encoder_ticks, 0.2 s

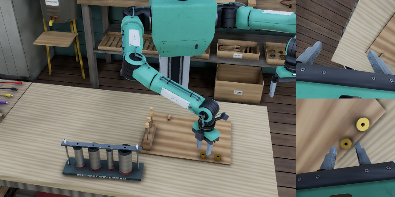R joints 85 5 -101 58 92 -78 -71, 704 12 836, 0 1 -100, 83 55 0, 45. L joints 102 54 -92 91 97 -97 37, 623 357 1048, 0 0 -100, 0 -100 0, 110. Torso joints 596. Camera 1808 -307 1923, -81 6 -59, 8 100 -1
3021,2108,901,2709,3098,1162,1246,45,3208,2662,999,3082,3154,941,2471,110,596

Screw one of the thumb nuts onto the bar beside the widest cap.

3021,2107,901,2709,3098,1163,1249,45,3208,2662,999,3082,3154,941,2471,110,596
